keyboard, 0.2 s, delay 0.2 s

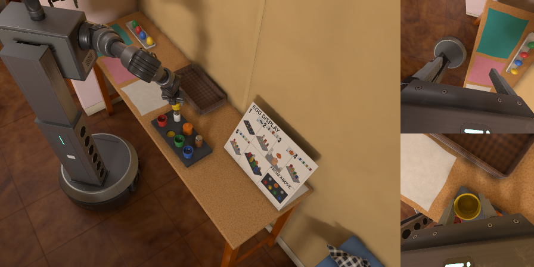R -113 1359 1158, 6 94 34, 98 0 -18, 51. L -720 1136 1626, 0 100 0, 83 0 56, 110. Camera 1486, 1 82 58, 100 -1 0

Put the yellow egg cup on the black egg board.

R> a8 f4 s38 q1 x3
